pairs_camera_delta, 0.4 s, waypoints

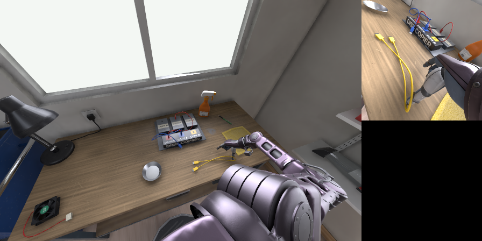R 264 193 715, -17 81 56, -74 -48 47, 60, tips 13 -10 103, 13 89 104, 6 37 62, -8 34 55, -18 33 50. Base. Head -39 46. Camera 679, 0 -70 -72

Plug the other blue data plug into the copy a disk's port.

position x=+2 y=-41 z=+8 grip=-30 thumb thumb_x=+0 thumb_y=+20 thumb_z=-12 index index_x=+0 index_y=-23 index_z=-12 middle middle_x=+0 middle_y=+0 middle_z=+0 ring ring_x=+0 ring_y=+0 ring_z=-1 little little_x=+0 little_y=+0 little_z=+0 | base forward=+0 left=+0 turn_left=+0.0
